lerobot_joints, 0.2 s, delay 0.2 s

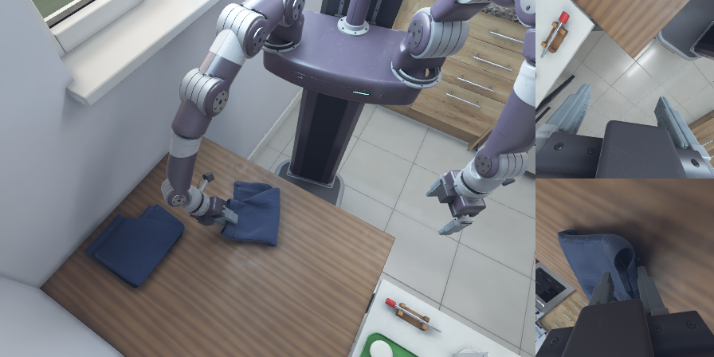R joints 16 90 13 46 33 56 -55, 475 -199 46, -18 52 -84, 20 -81 -55, 36. L joints 27 17 43 99 0 22 -96, 362 339 262, 0 0 -100, -94 -34 0, 94. Torso joints 879. Base. Camera 807 15 957, -49 -14 -86, -32 95 3
{"right_j1.pos": 15.5, "right_j2.pos": 90.5, "right_j3.pos": 13.3, "right_j4.pos": 45.9, "right_j5.pos": 33.1, "right_j6.pos": 55.7, "right_j7.pos": -55.5, "right_grip.pos": 38, "left_j1.pos": 26.5, "left_j2.pos": 17.0, "left_j3.pos": 42.6, "left_j4.pos": 98.5, "left_j5.pos": 0.0, "left_j6.pos": 21.7, "left_j7.pos": -96.3, "left_grip.pos": 100, "t1.pos": 879.0, "forward.pos": 0.0, "left.pos": 0.0, "turn_left.pos": 0.0}

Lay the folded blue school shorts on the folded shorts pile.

{"right_j1.pos": 17.3, "right_j2.pos": 90.4, "right_j3.pos": 12.5, "right_j4.pos": 45.0, "right_j5.pos": 29.7, "right_j6.pos": 54.6, "right_j7.pos": -54.4, "right_grip.pos": 42, "left_j1.pos": 26.5, "left_j2.pos": 17.0, "left_j3.pos": 42.6, "left_j4.pos": 98.5, "left_j5.pos": -0.1, "left_j6.pos": 21.7, "left_j7.pos": -96.3, "left_grip.pos": 100, "t1.pos": 878.9, "forward.pos": -0.2, "left.pos": 0.0, "turn_left.pos": 0.0}
